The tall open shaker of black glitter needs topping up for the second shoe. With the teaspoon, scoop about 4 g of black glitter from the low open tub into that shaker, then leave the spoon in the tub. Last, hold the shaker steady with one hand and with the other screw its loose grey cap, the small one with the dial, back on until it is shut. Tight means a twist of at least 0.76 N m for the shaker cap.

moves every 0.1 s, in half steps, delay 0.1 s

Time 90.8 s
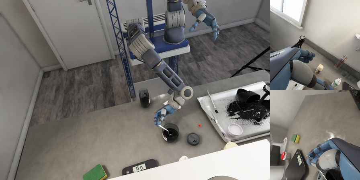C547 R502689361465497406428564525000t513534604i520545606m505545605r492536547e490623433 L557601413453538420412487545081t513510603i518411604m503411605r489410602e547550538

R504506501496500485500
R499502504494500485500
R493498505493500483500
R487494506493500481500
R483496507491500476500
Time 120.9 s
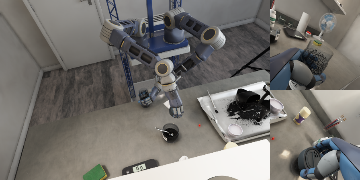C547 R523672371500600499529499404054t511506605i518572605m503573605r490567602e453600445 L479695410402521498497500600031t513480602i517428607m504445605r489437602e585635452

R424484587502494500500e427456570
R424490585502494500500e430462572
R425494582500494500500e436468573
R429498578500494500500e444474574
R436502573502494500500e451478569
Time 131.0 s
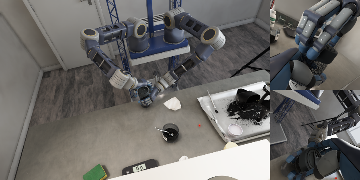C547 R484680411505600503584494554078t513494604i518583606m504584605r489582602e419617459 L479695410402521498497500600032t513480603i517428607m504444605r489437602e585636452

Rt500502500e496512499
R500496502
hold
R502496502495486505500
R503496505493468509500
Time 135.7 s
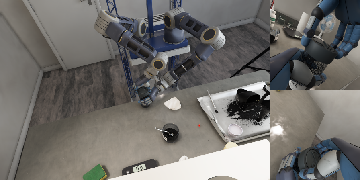C547 R485680410500600500400500497054t513505605i518571605m503571605r489566602e451594450 L479695410402521498498500600032t513480603i517428607m504444606r489437602e585636452

R499498504500522500500
R499500504500544500500
R497500504500572502500e511526479
R497500504500592502500 Lm500512496r501505498
R497500504500600500500
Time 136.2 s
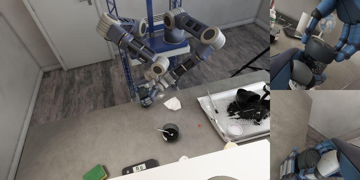C547 R484680410500600500411500545054t513505605i518571605m503571605r489566602e453598447 L479695410402521498498500600032t513480603i517428607m504444606r489437602e585636452

R499500504500594500500
R499500504500562500500e493518493
R499500504500524500500 Lr500506499
hold
hold
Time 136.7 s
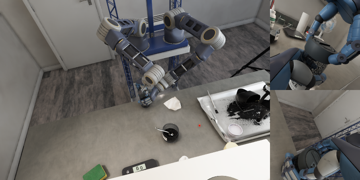C547 R484680410500600500441500580054t513505605i518571605m503571605r489566602e452601445 L479695410402521498498500600032t513480603i517428607m503444606r490437601e585636452

R500500502500528500500
R499500504500558500500
R499500504500572500500
R499500504500574500500
R499500504500572500500e470506510
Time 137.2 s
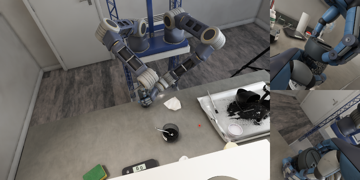C547 R484680410500600500477500597054t512505605i518570605m503571605r490566602e450602445 L479695410402521498498500600032t513480603i517428607m503444606r490437601e585636452

R499500504500568500500
R502498502500544500500t511539491i499480497r500495499
R502498500498518500500t515539491
R504498501t518540491 Lr500504499
hold
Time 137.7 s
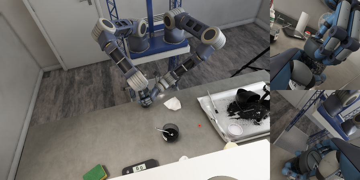C547 R484680411500600501515499599053t504505604i520569605m505572605r490569602e445602448 L479695410402520499499500600032t512480603i517427607m504445606r490437602e585636452

R502498500498506500500t519540490m498485497r499494500
R502498502498520500500e483508503
R502500502498536500500t519540490i496480496e464518509
R502500502500544500500e453528513
R500500502500542500500t521540489r500494499e453530513 Lt504474493m501510496r500503499
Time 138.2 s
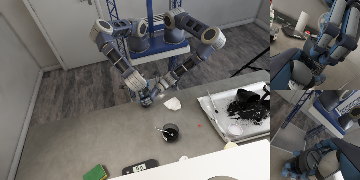C547 R484680411500600500529500596053t506505604i520569605m504572605r489568602e441604449 L479695411402521500500500600031t511480603i517426607m504446605r490438602e585636452

R498500500498528500500 Lm500508497r500500499
hold
R498500500t521540489
L504498501t505475493i499510501m500506498r500504499
Rt513531495i498483498m499488498r500496500
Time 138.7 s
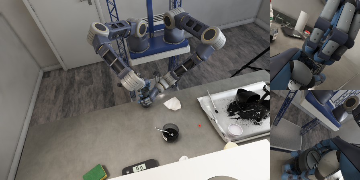C547 R485680411501600500542499591053t509505604i519570605m504572605r488568602e435607450 L479695411402521501501500600030t511480603i518426607m504447605r490438601e585636452

Rt505511500i499494500m499496500r500499500
Rt499499500i500501500m500501500r500501500
Rt501497500i500503500m500503500r500503500
Rt501495500i500505500m500505500r500505500
Rt504487499i499514500m500514500r501513500 Lt502475493r500502500
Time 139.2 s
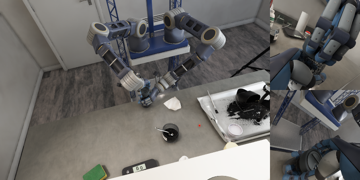C547 R484680411500600500543500590059t507503604i520572605m504575605r488571602e435607450 L479695410402521499499500600031t513480603i517425607m504447605r490439601e585636452

Rt504491500i498513500m499514500r501514499 L500498502
R501498504500502500500t504496500i498506500m499506500r501509500
Rm499497500
R500498502t502503501m500495500
hold
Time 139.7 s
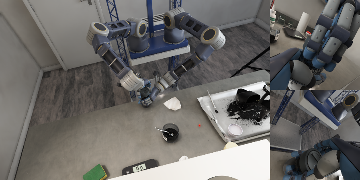C547 R484680411500600500544500590076t512495604i518583606m503584606r489584602e435607451 L479695410402521498498500600031t513480603i517425607m504447605r490439601e585636452

hold
R500496502
R500488502
R502478502
R502466502
R500458502
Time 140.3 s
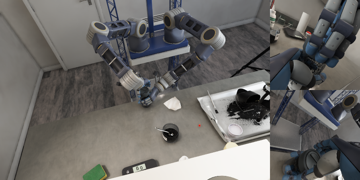C547 R484678411500600500544500590075t513496605i518583606m503583606r489584602e435606451 L479695410402521498498500600031t513480603i517425607m504447605r490439601e585636452

R500470502
hold
hold
hold
R497484504500488500500 Lt500487497i500505500m500503499r500501500
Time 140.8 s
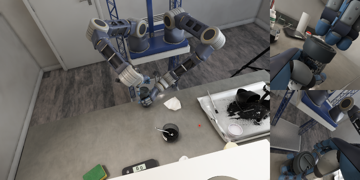C547 R484673411500600500544500590075t513496605i518583606m503583606r489584602e436603452 L479695410402521498498500600031t513480603i517425607m504447605r490439601e585636452

R497466504500474500500e511496496 Lt501500500i500499500m500501500r500501500
R493454503500460500500e517492495 Lt500502500i500497500m500498500r500498500
R489448504500452500500e521486495 Lt500503500i500497501m500496500r500496500
R483442503500446500500e521482497 Lt500512501i500493499m500483500r500490501
R477442505500440502500e518480501 Lt500524501i500492498m500466500r500475501
